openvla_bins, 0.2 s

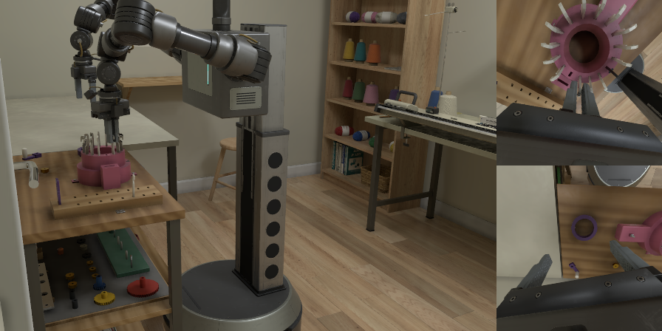R -609 -256 1903, -2 96 29, 66 23 -71, 110. L -429 -85 1601, -2 96 29, 66 -21 72, 10. Base. Camera 531, 2 -96 -29

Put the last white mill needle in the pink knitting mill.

128 128 128 128 128 128 255 129 119 125 128 129 128 42 128 128 128
